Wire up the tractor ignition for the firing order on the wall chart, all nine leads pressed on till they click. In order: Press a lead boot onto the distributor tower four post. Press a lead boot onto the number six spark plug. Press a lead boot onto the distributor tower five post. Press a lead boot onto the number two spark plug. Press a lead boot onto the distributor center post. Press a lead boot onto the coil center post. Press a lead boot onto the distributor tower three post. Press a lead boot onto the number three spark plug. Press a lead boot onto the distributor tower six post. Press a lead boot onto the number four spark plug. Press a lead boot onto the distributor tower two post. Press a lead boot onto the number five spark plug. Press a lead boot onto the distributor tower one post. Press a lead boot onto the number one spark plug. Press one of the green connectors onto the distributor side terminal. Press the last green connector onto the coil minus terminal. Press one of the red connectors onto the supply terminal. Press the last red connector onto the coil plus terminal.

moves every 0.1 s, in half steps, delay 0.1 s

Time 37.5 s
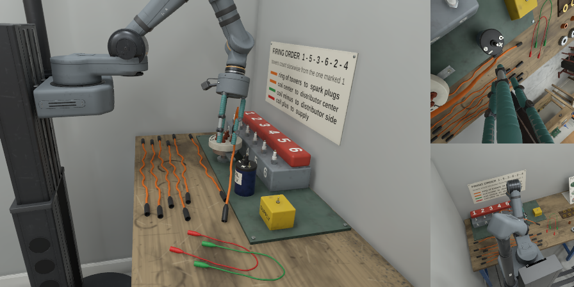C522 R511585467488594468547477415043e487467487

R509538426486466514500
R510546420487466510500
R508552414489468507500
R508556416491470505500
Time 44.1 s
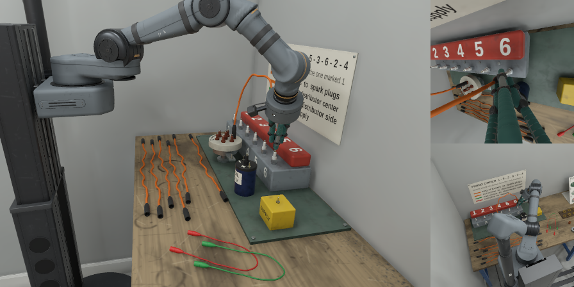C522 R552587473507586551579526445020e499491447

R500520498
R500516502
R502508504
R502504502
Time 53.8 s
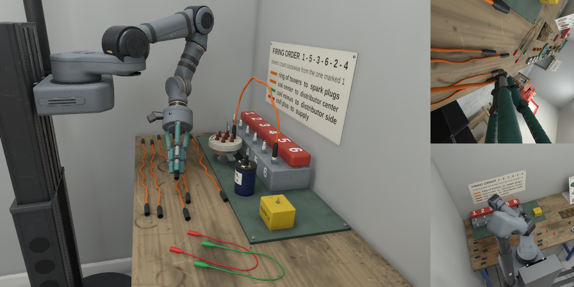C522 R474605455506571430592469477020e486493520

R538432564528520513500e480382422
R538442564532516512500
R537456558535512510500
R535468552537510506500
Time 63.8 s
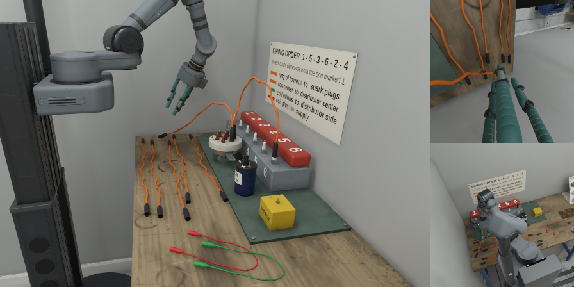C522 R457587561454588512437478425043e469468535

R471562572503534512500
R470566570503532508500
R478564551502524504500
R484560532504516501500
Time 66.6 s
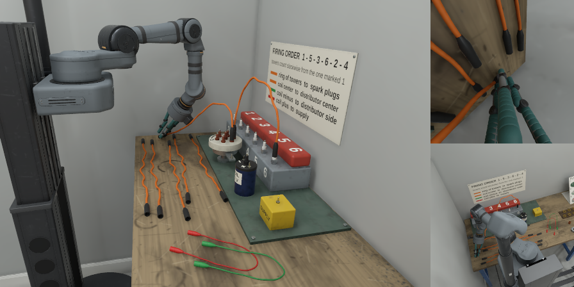C522 R440623584445579528426469440020e473507556

hold
hold
hold
R500476500
R504452500500500498500
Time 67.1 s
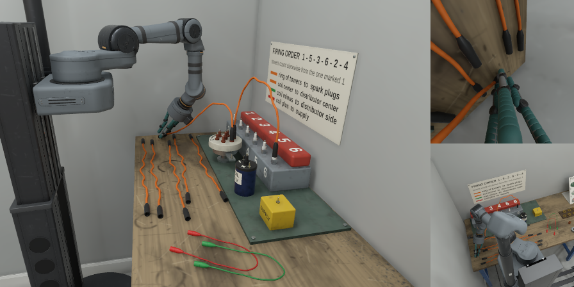C522 R440623584445579528426469440020e473507556

R528434495497500492500
R553426487492498487500
R574424481488498481500
R584428480485498478500
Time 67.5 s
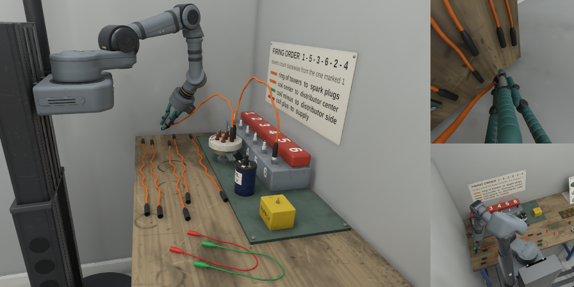C522 R444612583449582527424472441020e472492553

R588434481485498474500
R588440481482498470500
R584448482480498466500
R580456482479496464500
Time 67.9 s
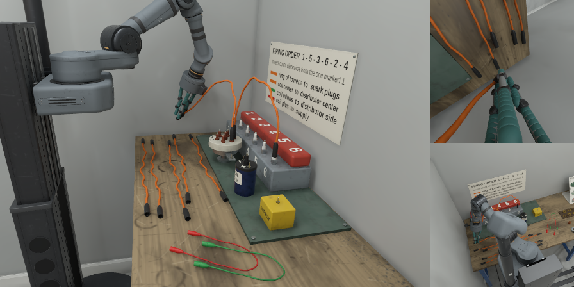C522 R464596579467593516420481443020e467476546

R579464484479496464500
R579468484479498464500
R581470484481498464500
R582470482483498462500
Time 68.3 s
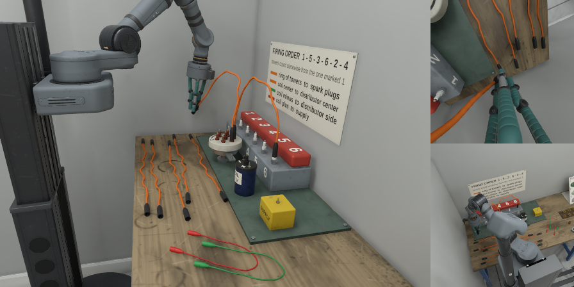C522 R480587575491600502418494443020e460469545

R590472481483496462500
R596472480483496462500
R604474477485498464500
R610478476486498465500
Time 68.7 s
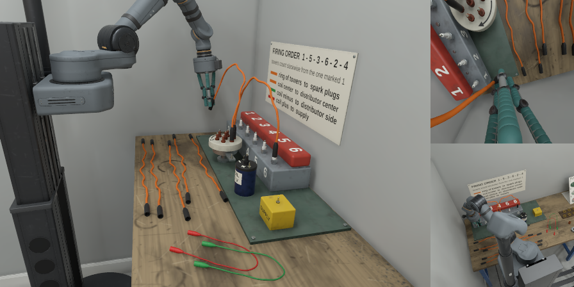C522 R499581571517598491420509441020e457468546

R612488474488498469500
R606500477491498473500
R584522482491498479500
R559538487494498485500
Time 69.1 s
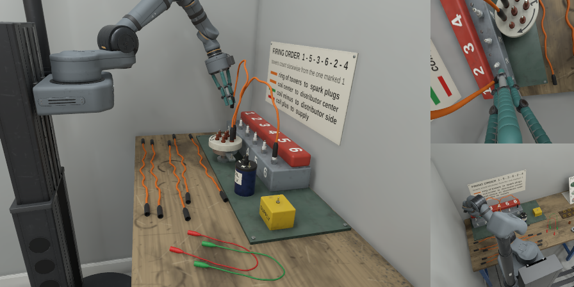C522 R521578566538591484423521439020e461472547

R532542494
R510534499
R500520500
hold
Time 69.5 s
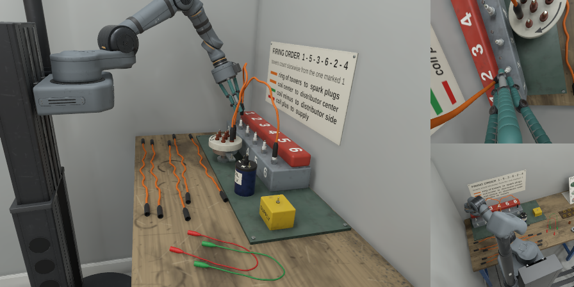C522 R529585565544588482425524438020e466479549

hold
hold
hold
R500506498
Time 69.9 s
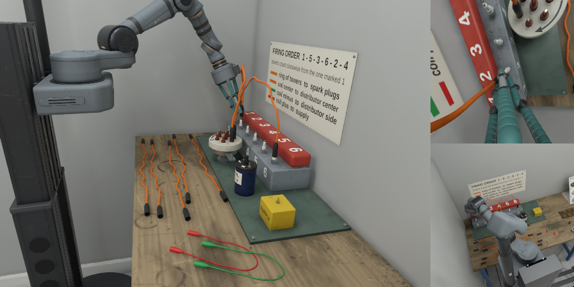C522 R529586565544588482425524438020e466480550

R498512496
R498518496
R500520498
R500516500
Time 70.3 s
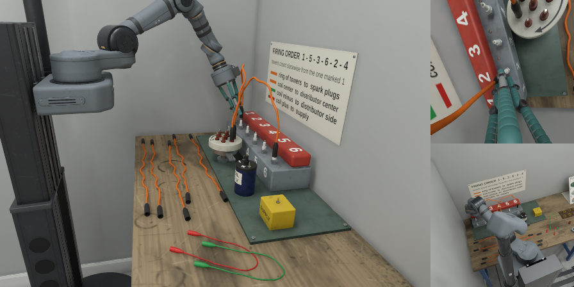C522 R529588564544588482425524438020e466481550

R502508500
R500504500
hold
R498506500
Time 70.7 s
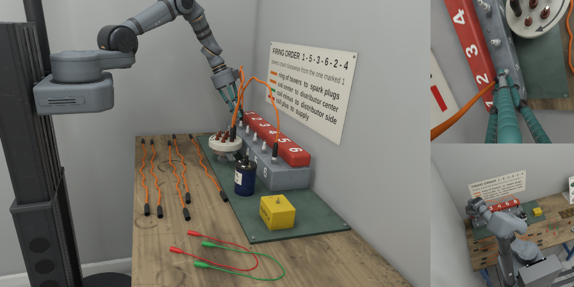C522 R529591564544588482425524438020e467482551

R500508500
R500506500
hold
hold
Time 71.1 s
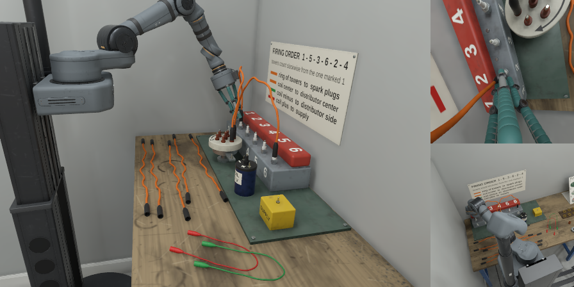C522 R529592564544588482425525438020e467483551

R502510498
R502518498
R504524498
R504526498
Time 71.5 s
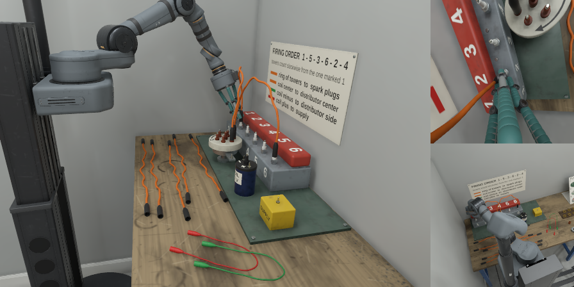C522 R529593564544588482426525438020e467484551

R504530498
R504534500
R502534498
R501526496
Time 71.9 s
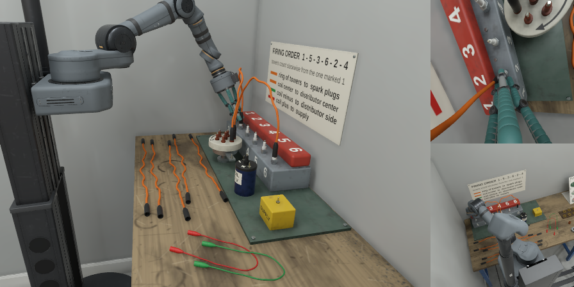C522 R529595564545587482426526438020e468486552

R503526496
R505524495
R504520498
R500514498
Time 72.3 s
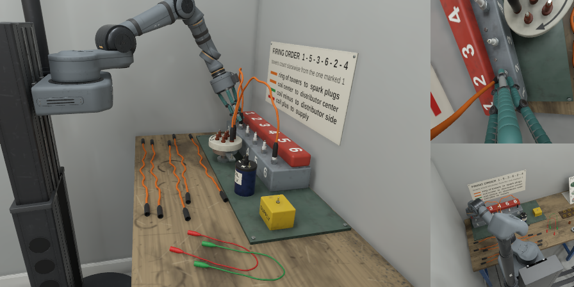C522 R529595564546587482426526438020e468486552

R500508498
R498504498
R498502498
hold
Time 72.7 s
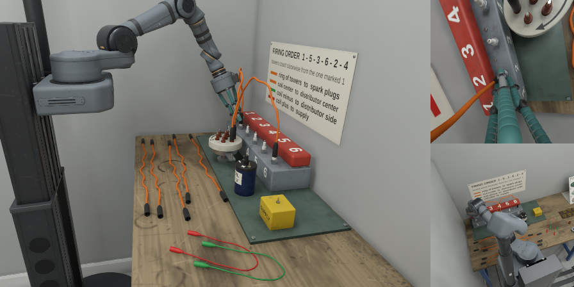C522 R529595564545588482426525438020e468485552

hold
R498502498498500502510
R498502498498500502509
hold
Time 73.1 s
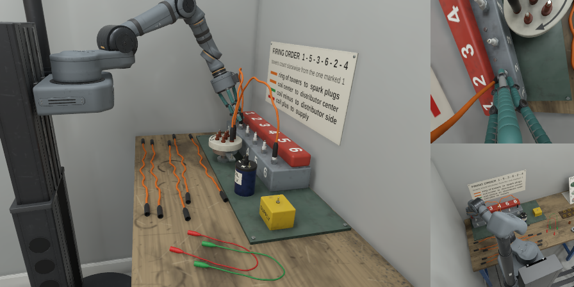C522 R529595564544588482426525438020e468485552

R500502500500500500500
hold
R500500502
R496488502
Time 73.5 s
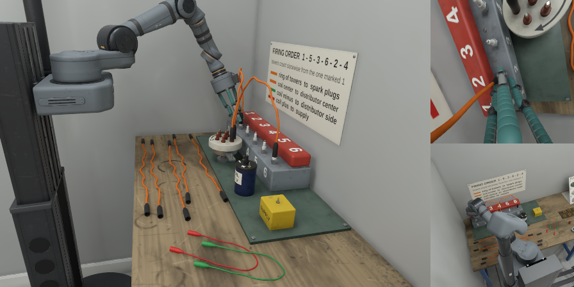C522 R529595564544588481425524438029e468486552

R487470506
R465456510503502506500
R437450510508508517500
R420458508515512526500
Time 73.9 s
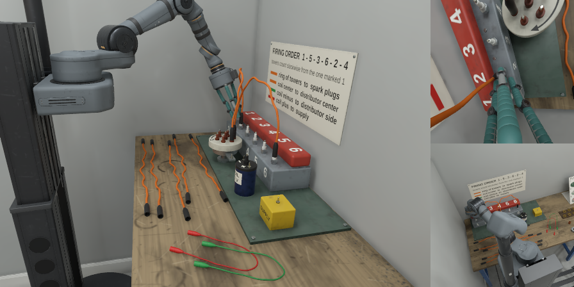C522 R525590565542589482425524439029e465481551

R418478502518512530500
R425498495520512532514
R435508492522514532500
R443512493524514529500
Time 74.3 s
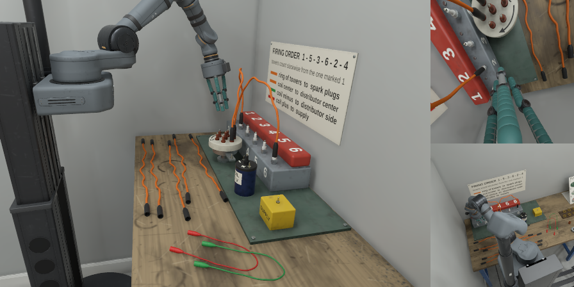C522 R508584566523597491416515447030e462470545

R449514492526516529500
R453514492526516529500
R455514491526516527500
R459514493526516527500
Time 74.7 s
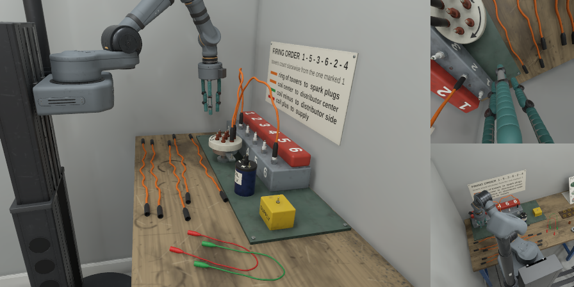C522 R497587564503600507409505459043e466467536

R461516493526518527500
R461516491525520525500
R463516491523520525500
R463516492523520525500
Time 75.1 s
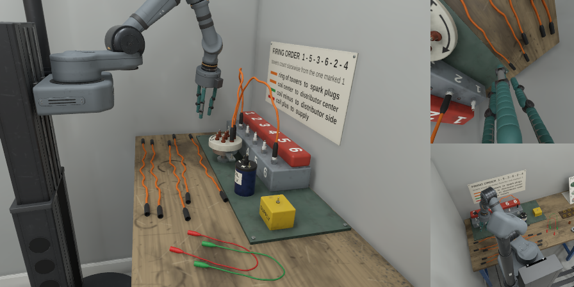C522 R488590563487596525405495471043e473468529

R463516494523522525500
R463518492523524523500
R461518493523524521500
R459520495523522519500
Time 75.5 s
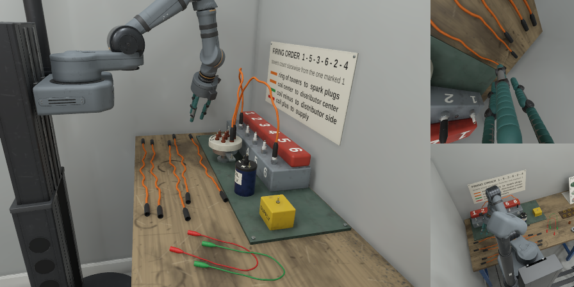C522 R481593561477588541403483482043e482473522

R457522497523524519500
R452526502522524517500
R450530504524524515500
R447538515524524513500
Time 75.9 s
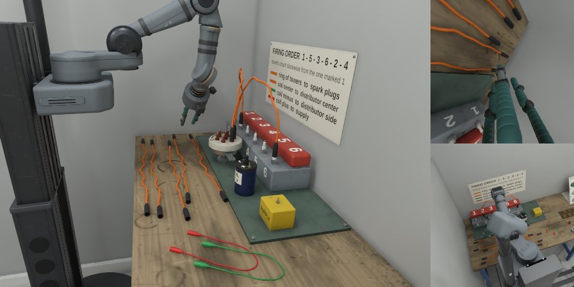C522 R471598560474575561405469497043e491484515

R449546524524526511500
R456552532521522507500
R470554532515514504500
R483548526508506501500
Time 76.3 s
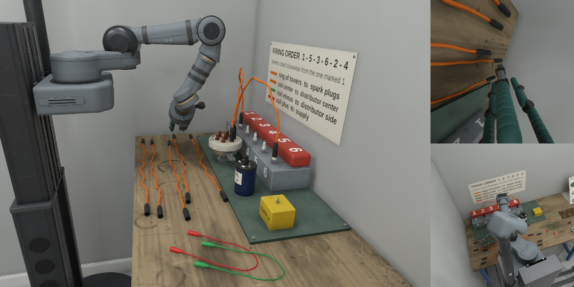C522 R460608565481560577409460508043e496509509

R490536519
R495522511
R499510504498500500500
hold
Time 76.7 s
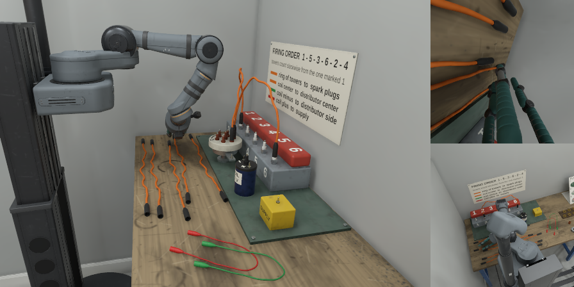C522 R457616570483557580409459509043e495521512

hold
R496506517500500500490
R492512533500502500500
R489518542
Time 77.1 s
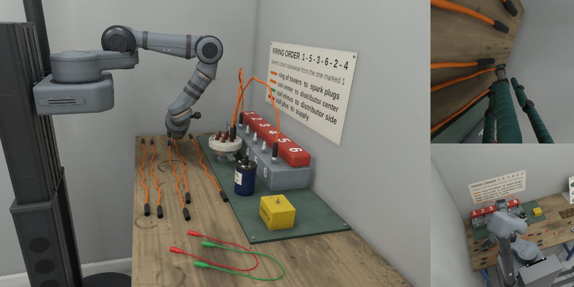C522 R457616570483557580409459510043e495521514

R489520542500502498500
R491524537
R492524533
R495522527
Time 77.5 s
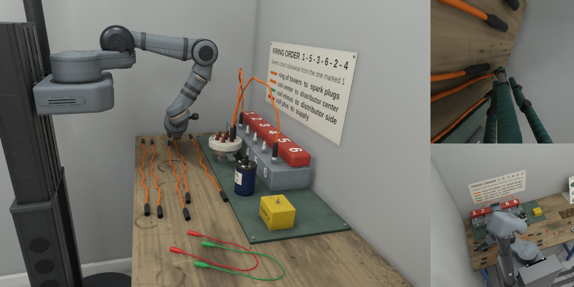C522 R455621580484557580409459510033e490525526

R496516519
R497510508
hold
hold
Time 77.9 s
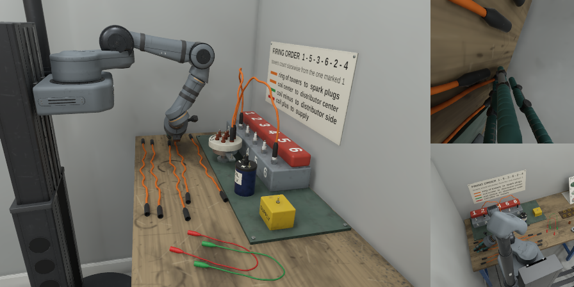C522 R454624584484557580409459511033e487527531

R500504502498502500490
R500504502498502500490
R500504502500500500490
R498502500500498500483
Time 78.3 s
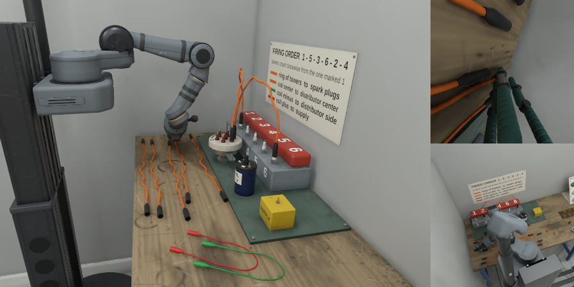C522 R454625584485558580409460512027e487527531

R500500500500500500500
hold
hold
hold
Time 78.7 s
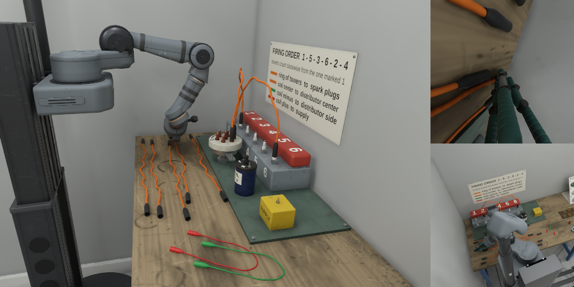C522 R454625584484558580409459511021e486528531

hold
hold
R500476498
R503452496500498500500
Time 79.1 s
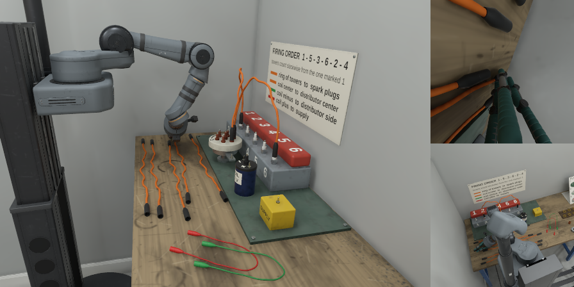C522 R454625584484558580409459511020e487528531

R522436479496490500500
R537430459492478499500
R550434446486472498500
R551442443481470494500
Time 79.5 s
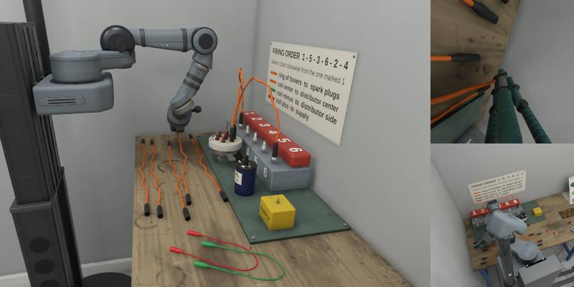C522 R458612580479561577408461506020e490511527

R546454450476470489500
R537462459474472487500
R534470466474474483500
R532474468475474481500
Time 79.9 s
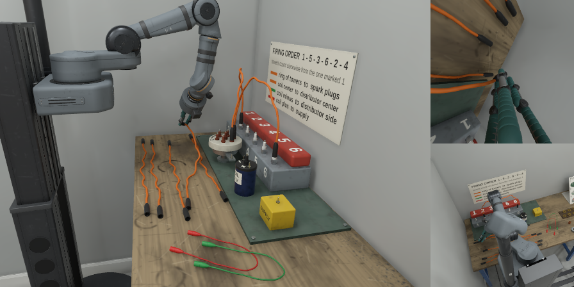C522 R468602569469574560406467492020e489488523

R528478468475476481500
R527480471475476481500
R527480473475476479500
R527482473475478479500
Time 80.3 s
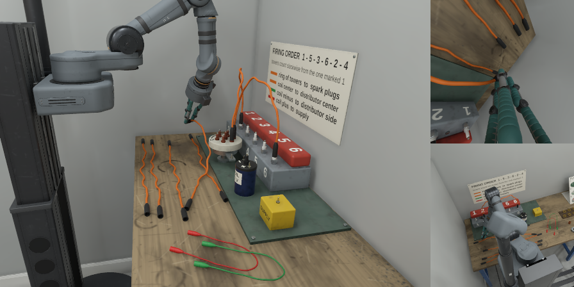C522 R474596562471587540405478480020e482475525

R527482473475478477500
R527484471475476477500
R528484468477476477500
R530484468477478477500
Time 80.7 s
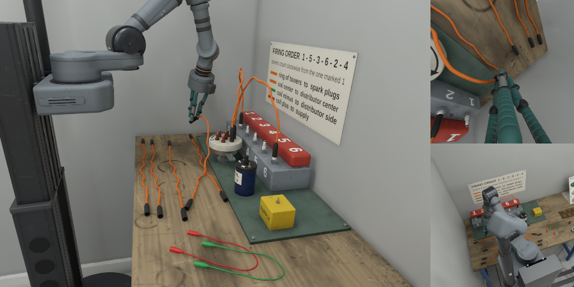C522 R480592556482596520406489467020e473467528

R530484466475478477500
R530484464475478477500
R534484462475480475500
R535484459476480473500
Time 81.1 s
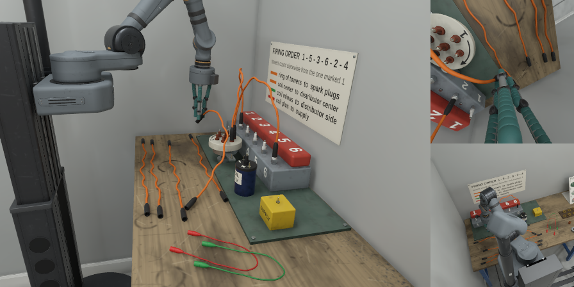C522 R487588549497600503412498453020e466463530

R537482457478482470500
R537482457480484468500
R537484459482486468500e458496517
R538484463486486469500e453502514
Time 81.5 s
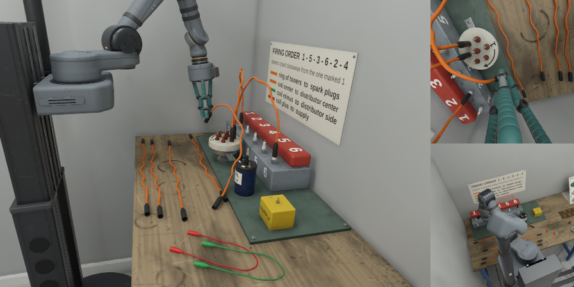C522 R494585541515598491418507443020e460460532

R536484463486488471500e453510510
R535486459488490471500e456514501
R537488459490490471500e459520495
R534496464493492475500e465526490
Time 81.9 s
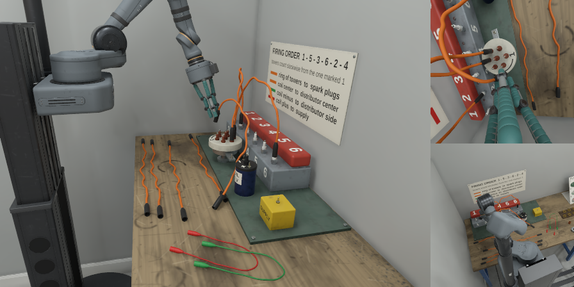C522 R503582533539591485428520433020e451462533

R533504470493494479500e462540489
R531510472496494480500e462548483
R517518478496496486500
R506524487
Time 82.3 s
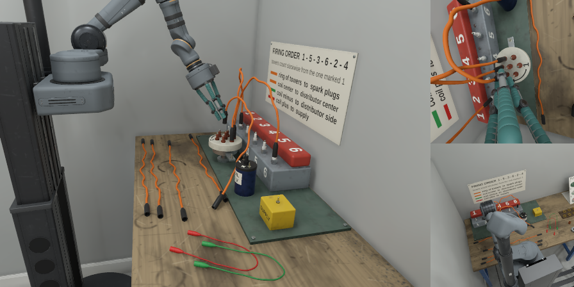C522 R509582527552584485435527429020e444469530

R501520494
hold
hold
hold
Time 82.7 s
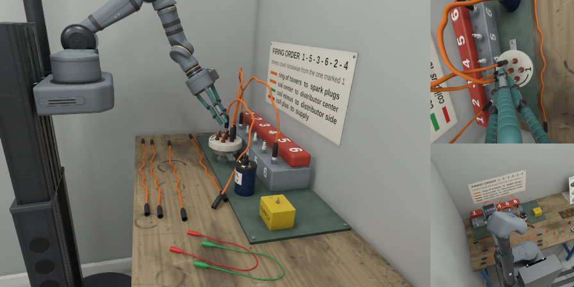C522 R511585525556581484437529428020e442474529

hold
R498508498
R496514499
R496518499500500498500
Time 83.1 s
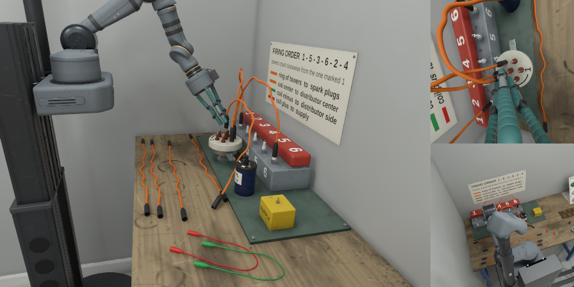C522 R511586525556581484437529428020e442474529

R498520498
R502516498
hold
R502504500e494506497
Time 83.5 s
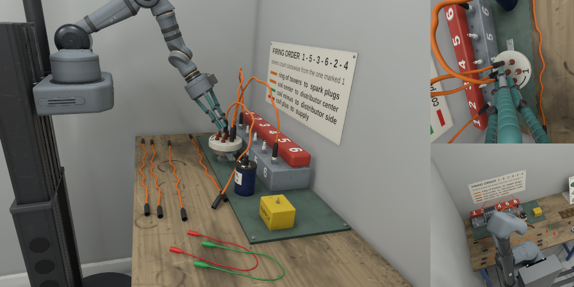C522 R510590524557581484437530428020e441479528

R498504502e492510499
R498504500e494508499
R500506500
hold
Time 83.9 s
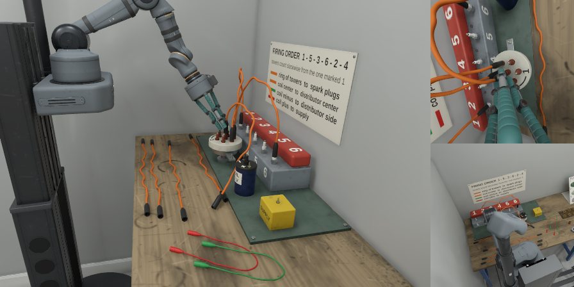C522 R510591525557581484438530428020e440480528

hold
hold
R500508500
R500516500
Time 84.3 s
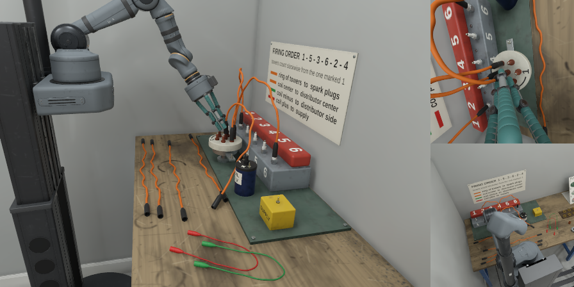C522 R510591525557581484437530428020e440481528

R502520498
R504522498
R504522498
R504528500
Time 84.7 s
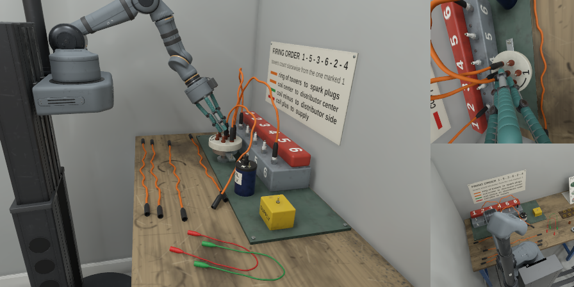C522 R511593524558580484438530428020e440483528

R502532500
R502538502
R502538500
R506504501500500500500
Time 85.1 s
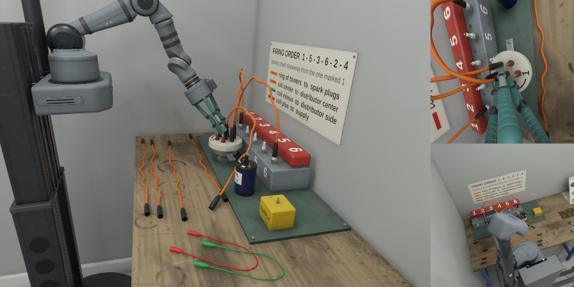C522 R511594524559579484438531428020e440485528

hold
hold
hold
hold
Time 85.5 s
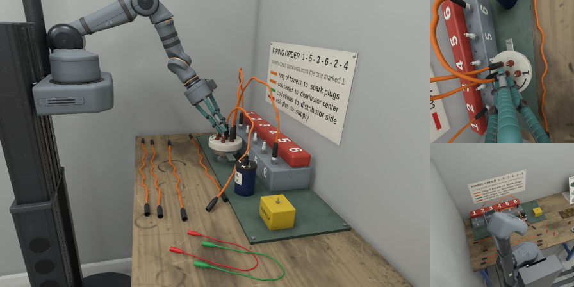C522 R511594524559579483438531428020e440485528

hold
R504502501
R502500502
R502500502500500500510
R502500502500500500509
hold
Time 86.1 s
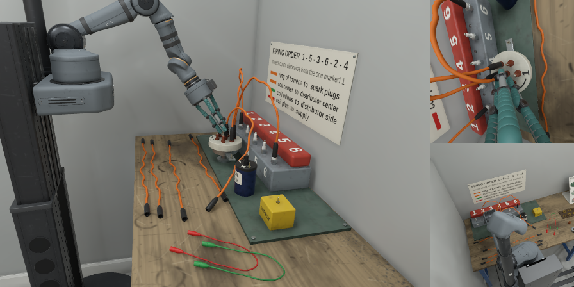C522 R511594524559579483438531428021e439485528

hold
R498498500
R488484501
R475466507500500502500
